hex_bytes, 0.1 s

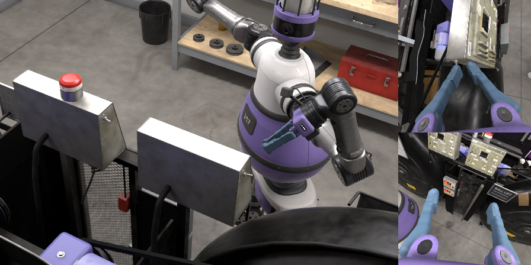R -55 1010 1964, -19 40 -90, -98 1 21, 100. L 217 1001 1121, -72 68 -11, 16 33 93, 11. Camera 2510, 3 65 76, 100 -4 0

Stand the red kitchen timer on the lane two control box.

8008007FF8008008000008DA8628618248377B47C9
